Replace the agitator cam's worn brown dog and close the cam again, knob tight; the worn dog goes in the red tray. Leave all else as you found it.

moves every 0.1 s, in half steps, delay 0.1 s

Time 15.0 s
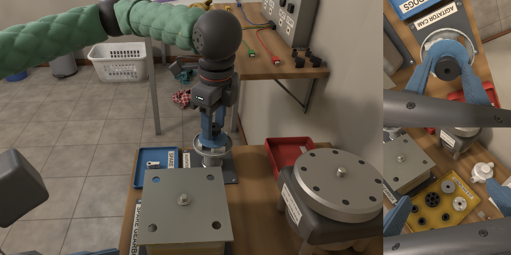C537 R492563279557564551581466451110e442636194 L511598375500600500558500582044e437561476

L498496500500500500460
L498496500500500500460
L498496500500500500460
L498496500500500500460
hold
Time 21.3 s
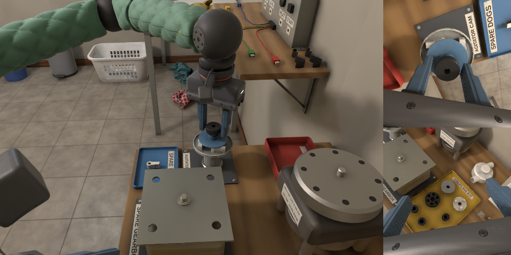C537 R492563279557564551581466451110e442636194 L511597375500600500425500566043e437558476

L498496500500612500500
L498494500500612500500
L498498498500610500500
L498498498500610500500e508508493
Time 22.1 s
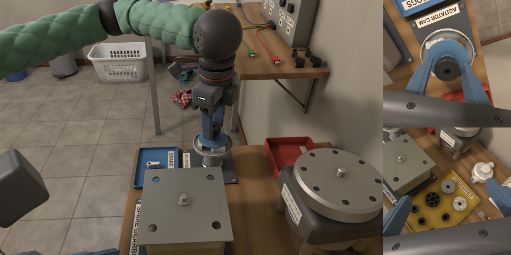C537 R492563279557564551581466451110e442636194 L511598375499600500555500584043e437561476

L498498500500500500460
L498498500500498500460
L498496500500498500460
L498496498500500500467
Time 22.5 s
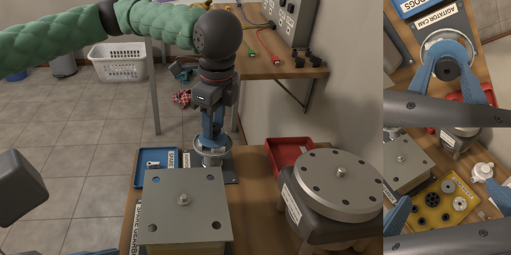C537 R492563279557564551581466451110e442636194 L511598375499600500555500584032e437561476

L498496498500492500500
L498496498500454500500
L498496498500412500500e505498495
L498496500500392500500
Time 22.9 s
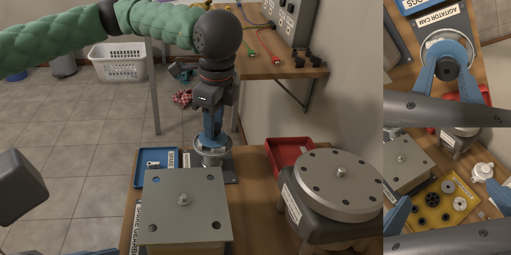C537 R492563279557564551581466452110e442636194 L511598375499600500534500594032e437560476

L498496500500390500500
L498496500500386500500e506492493
L498496500500388500500
L498496500502386500500
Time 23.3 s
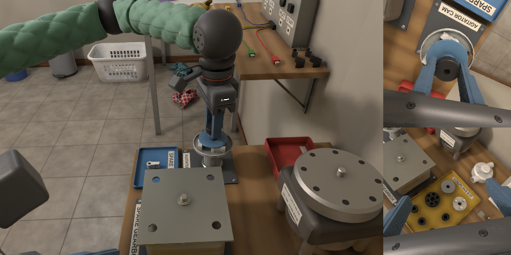C537 R492563279557564551581466451110e442636194 L511598375500600500454500589032e436558476

L498496500502388500500
L498496500502388500500e506490493
L498496500502386500500
L498496500502388500500
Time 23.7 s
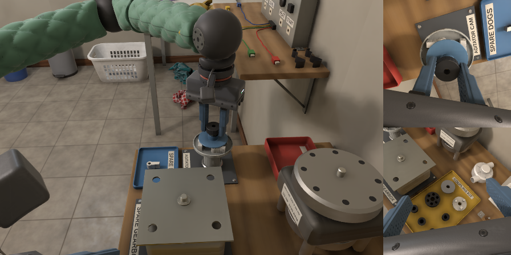C537 R492563279557564551581466451110e442636194 L511598375500600499403500525032e436556476

L498496500502390500500
L496496499502386502500e508494492
L496496499502386502500
L496496499502388502500e506490493
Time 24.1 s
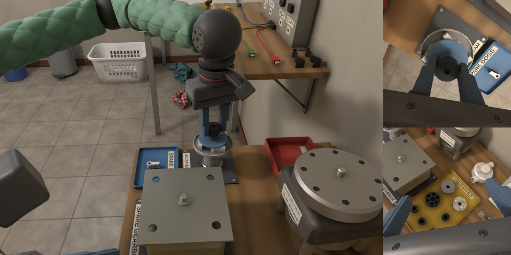C537 R492563279557564551581466451110e442636194 L511597375501600500416500445032e436555476

L496496499500386502500
L496496499500386502500
L496496499500390502500e506490493
L496496499500388502500
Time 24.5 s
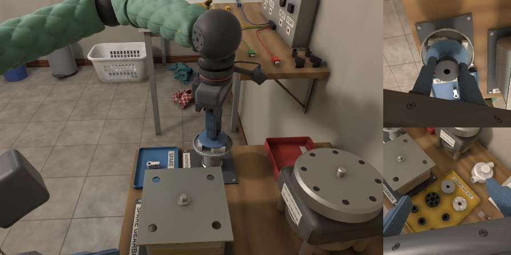C537 R492563279557564551581466451110e442636194 L511597375501600500484500401032e435552476

L496496499500386502500
L496496499500388502500
L496496499500386502500e506492493
L497496497498388502500
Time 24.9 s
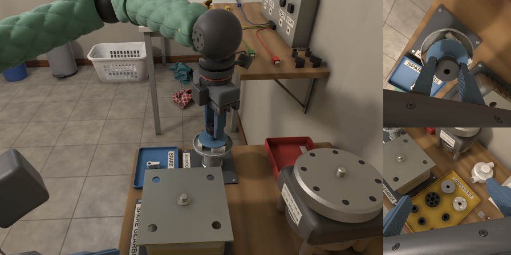C537 R492563279557564551581466451110e442636194 L511597375500600501563500422032e435550476

L497496497500388500500
L497496497500388500500e506492493
L497496497500396500500
L497496497500434500500
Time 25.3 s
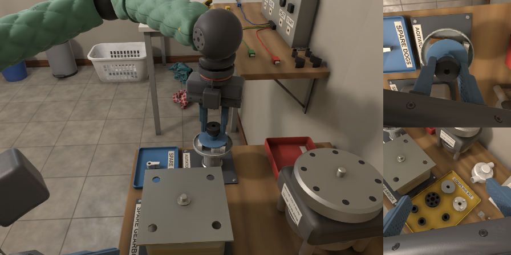C537 R492563279557564551581466452110e442636194 L511597375500600500600500493032e435547476

L497496497500474500500
hold
hold
L497496497500500500510
hold
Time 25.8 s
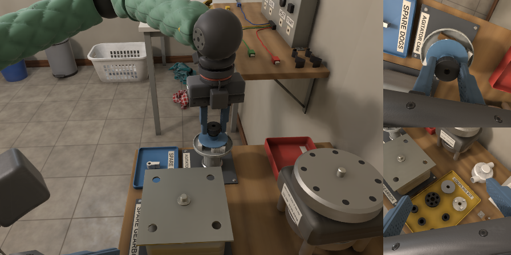C537 R492563279557564551581466452110e442636194 L511597375500600500599500514032e434547476

hold
L498496500500502500500
L498498500500510500500
L498498500500546500500
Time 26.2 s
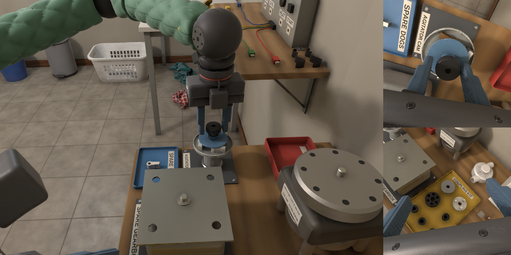C537 R492563279557564551581466451110e442636193 L511597375500600500599500513042e435547476

L498498500500588500500e510514494
L498498500500608500500
L498496498498612500500e510514494
L498496498498612500500
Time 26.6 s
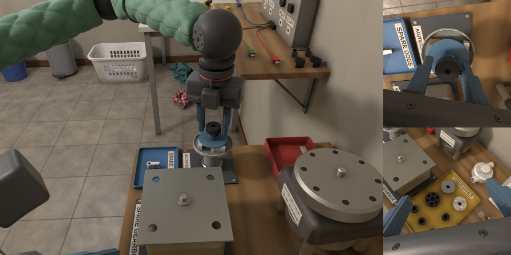C537 R492563279557564551581466451110e442636194 L511597375500600500587500451042e435549476

L498496500500612500500
L498498500500612500500e510516494
L498496500500614500500
L498496500500612498500
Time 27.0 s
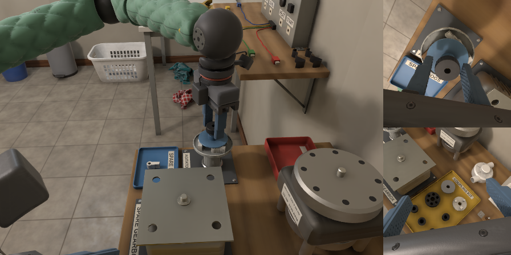C537 R492563279557564551581466451110e442636194 L511597375499600500522500403042e435552476

L498496498500612500500e510514494
L498498498500614500500
L498498500500612500500
L496498499500610500500e507512495
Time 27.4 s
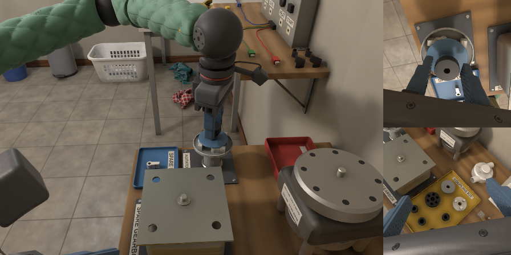C537 R492563279557564551581466451110e442636194 L511597375500600500443500418042e436554476

L498496500498612500500
L498496500498612500500
L498498500500612500500e510514492
L498496498500614500500
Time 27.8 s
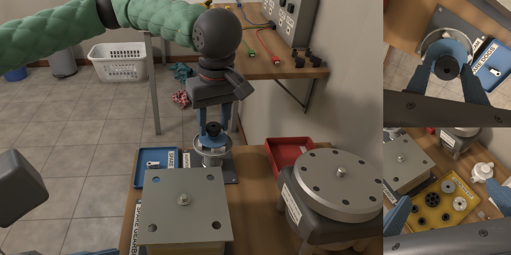C537 R492563279557564551581466451110e442636193 L511597375500600500401500487042e436556476

L498494498500614500500
L498496500500614500500e507514495
L498498500500614500500
L498498500500612500500e508508493
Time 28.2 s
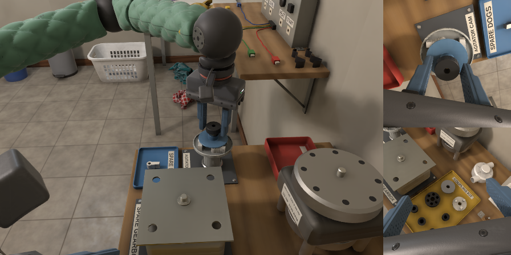C537 R492563279557564551581466451110e442636194 L511597375500600500424500565042e436558476

L498498498500612500500
L498496498500612500500
L496498499500614500500
L498496500500614500500e508508493
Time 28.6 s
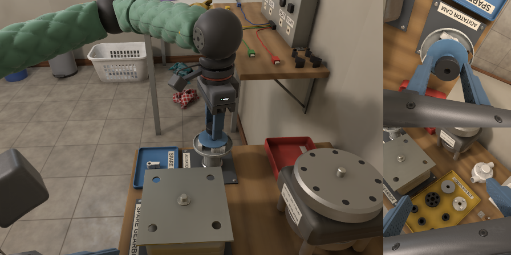C537 R492563279557564551581466451110e442636194 L511597375500600500497500600042e437560476

L498496500500604500500
L498496498500564500500
L498498500500524500500
hold
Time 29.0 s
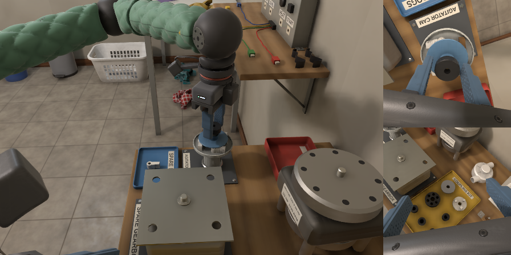C537 R492563279557564551581466451110e442636194 L511597375500600500554500584042e437561476

L498498500500500500460
L497498497500500500460
L497496497500500500460
L498496500500500500490
